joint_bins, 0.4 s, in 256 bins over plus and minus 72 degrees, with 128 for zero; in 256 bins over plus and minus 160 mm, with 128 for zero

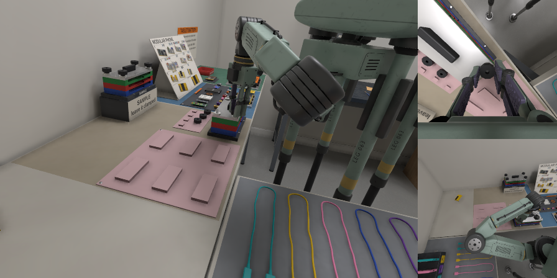R joints -38 104 54 143 -128 -99 -117, 407 -147 109, 0 0 -100, -7 100 0, 29. Torso joints 605. Base. Camera 867 466 381, -45 -76 -46, -88 47 9

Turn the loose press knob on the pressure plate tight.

129 126 127 128 128 127 209 56 127 128 128 128
